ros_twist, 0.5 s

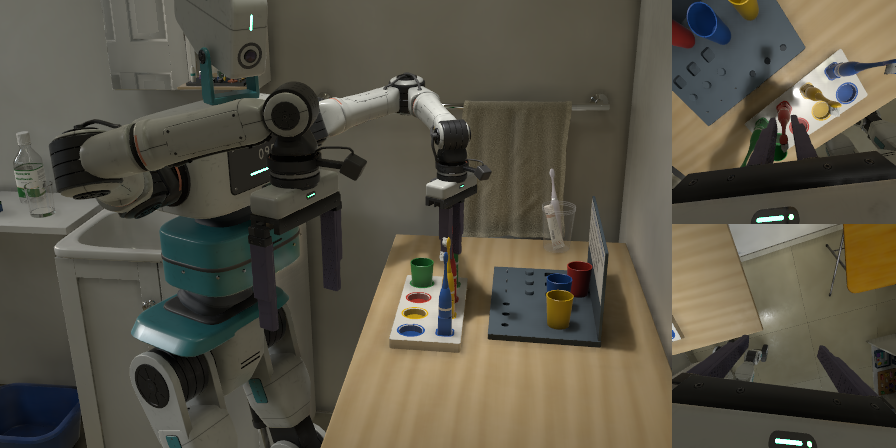R 497 -353 345, 0 0 -100, 0 -100 0, 128. L 362 342 140, 0 0 -100, -10 -99 0, 26. Base. Camera 1112 -1115 816, -55 76 -35, 82 58 -4

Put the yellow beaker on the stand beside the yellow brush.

right_twist: {linear: {x: 0.000, y: 0.000, z: 0.000}, angular: {x: 0.00, y: 0.00, z: 0.00}}
right_gripper: {position: 0.128}
left_twist: {linear: {x: 0.000, y: 0.000, z: 0.145}, angular: {x: 0.00, y: 0.00, z: 0.00}}
left_gripper: {position: 0.026}
cmd_vel: {linear: {x: 0.000, y: 0.000}, angular: {z: 0.000}}
